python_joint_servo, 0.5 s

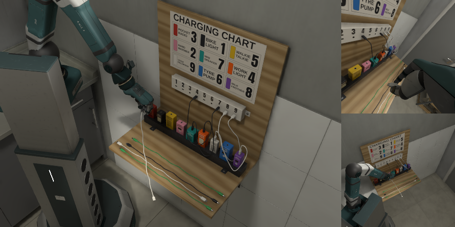R joints 104 12 138 -3 13, -21 -412 1092, 15 1 -99, -42 -90 -7, 1, tips 15 35 124, 16 57 126, 7 45 63. Torso joints 784. Base. Camera -996 -665 1989, 73 11 -67, 15 -99 0
arm.servo_j([1.820, 0.204, 2.412, -0.059, 0.235])
arm.gripper.move(0.001)
arm.move_thumb(0.015, 0.035, 0.124)
arm.move_index(0.016, 0.057, 0.126)
arm.move_middle(0.007, 0.045, 0.063)
torso.move(0.784)
base.move(0.000, 0.000, 0.000)

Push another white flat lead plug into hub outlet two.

arm.gripper.move(0.000)
arm.move_thumb(0.017, 0.046, 0.120)
arm.move_index(0.018, 0.046, 0.122)
arm.move_middle(0.006, 0.045, 0.063)
base.move(-0.001, 0.000, -0.003)
